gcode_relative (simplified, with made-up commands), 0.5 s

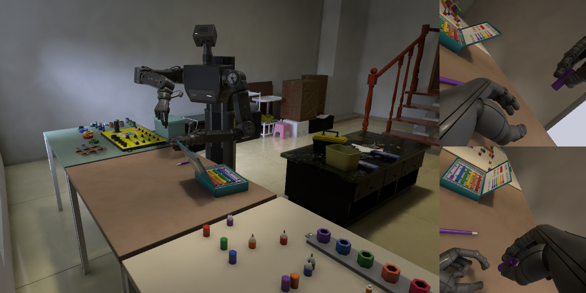R 578 77 176, 0 0 -100, 91 42 0, 4, tips 13 29 105, 21 46 106, 6 46 105, -8 36 48, -18 35 43. L 575 82 79, 68 -73 0, -73 -68 -1, 22, tips 13 -22 104, 20 -57 105, 6 -57 105, -8 -33 55, -18 -33 50. Base. Camera 1674 1002 517, -83 -47 -31, -49 87 0

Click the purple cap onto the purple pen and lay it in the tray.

T1 G91 G1 X0.0 Y0.0 Z0.0 A0.0 B0.0 C0.0 S0.0
T1 M100 (thumb) 1.7 0.1 0.0
T1 M100 (index) -0.3 -0.4 -0.9
T2 G91 G1 X0.0 Y0.0 Z0.0 A0.0 B0.0 C0.0 S21.8
